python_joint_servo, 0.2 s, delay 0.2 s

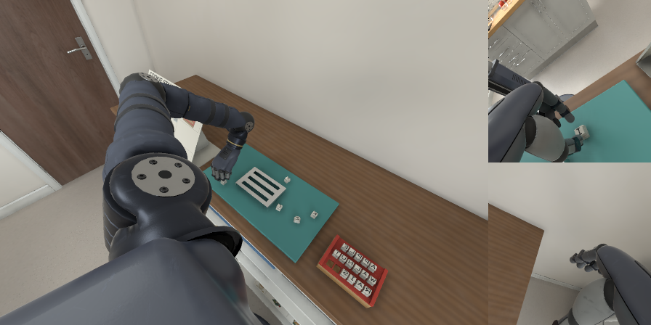R joints 114 52 -75 114 84 -97 61, 486 -199 471, 0 0 -100, 100 0 0, 96, tips 15 -12 123, 21 106 124, 4 106 125, -13 107 122, -28 104 102. L joints 66 84 -99 90 101 -92 -160, 275 526 53, 0 0 -100, 95 30 0, 10, tips 15 -29 124, 15 -65 125, 6 -43 74, -10 -41 66, -22 -39 60. Torso joints 821. Base. Head 59 47. Camera 92 68 652, 35 58 -73, 85 -52 0
right.servo_j([1.983, 0.901, -1.307, 1.983, 1.470, -1.701, 1.058])
right.gripper.move(0.096)
right.move_thumb(0.015, -0.012, 0.123)
right.move_index(0.021, 0.106, 0.124)
right.move_middle(0.004, 0.106, 0.125)
right.move_ring(-0.013, 0.107, 0.122)
right.move_little(-0.028, 0.104, 0.102)
left.servo_j([1.159, 1.470, -1.734, 1.564, 1.770, -1.597, -2.798])
left.gripper.move(0.010)
left.move_thumb(0.015, -0.029, 0.124)
left.move_index(0.015, -0.065, 0.125)
left.move_middle(0.006, -0.043, 0.074)
left.move_ring(-0.010, -0.041, 0.066)
left.move_little(-0.022, -0.039, 0.060)
torso.move(0.821)
base.move(0.000, 0.000, 0.000)
head.move(1.025, 0.823)

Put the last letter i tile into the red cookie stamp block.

left.servo_j([1.129, 1.443, -1.745, 1.537, 1.771, -1.556, -2.806])
left.move_thumb(0.015, -0.028, 0.124)
left.move_index(0.015, -0.064, 0.125)
left.move_little(-0.021, -0.039, 0.059)
head.move(1.024, 0.823)
